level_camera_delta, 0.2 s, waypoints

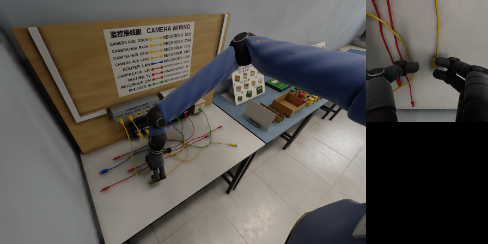R -106 780 448, -11 99 -6, 50 0 -87, 29, tips 0 -28 159, 15 24 160, -15 24 160. Base. Camera 822, 4 68 74, 100 -6 0

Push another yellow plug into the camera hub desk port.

R509495481500496499495t500503500i500498500m500498500 B500500500
